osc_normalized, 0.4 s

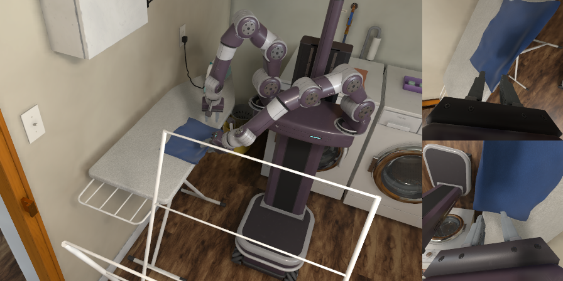R 139 -401 963, -23 -9 -97, 37 -93 0, 36. L 327 -343 955, -16 -75 -65, -35 66 -67, 34. Camera 1424 83 1945, -73 -27 -63, -39 92 5

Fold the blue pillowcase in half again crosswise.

[0.111, -0.179, 0.067, 0.024, -0.011, 0.412, 0.11, -0.131, -0.022, 0.074, 0.115, 0.229, 0.344, 0.12]
